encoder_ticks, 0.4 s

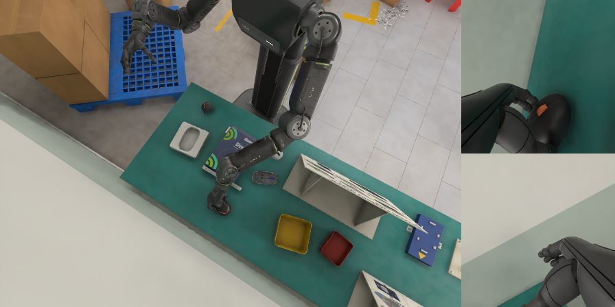R joints 11 34 13 128 59 -64 67, 511 -227 1133, 36 86 -36, 92 -38 3, 81, tips 13 -10 103, 18 89 104, 3 90 105, -11 90 102, -24 88 86. L joints 46 23 -51 56 12 -50 16, 675 267 803, 10 44 -89, -97 23 0, 50, tips 12 -10 104, 20 -74 105, 5 -73 105, -8 -34 48, -18 -34 43. Torso joints 764. Base. Camera 705 363 1776, -22 -20 -95, -65 76 -1
2171,2430,2194,3502,2721,1314,2809,81,13,-10,103,18,89,104,3,90,105,-11,90,102,-24,88,86,2569,2315,1462,2691,2179,1482,2234,50,12,-10,104,20,-74,105,5,-73,105,-8,-34,48,-18,-34,43,764,0,0,2048

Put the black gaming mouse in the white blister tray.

2171,2431,2195,3503,2721,1314,2810,81,13,-10,103,18,89,104,3,90,105,-11,90,102,-24,88,86,2602,2387,1459,2881,2251,1345,2202,35,13,-26,102,19,-66,105,5,-64,104,-9,-35,47,-18,-35,42,763,0,0,2048
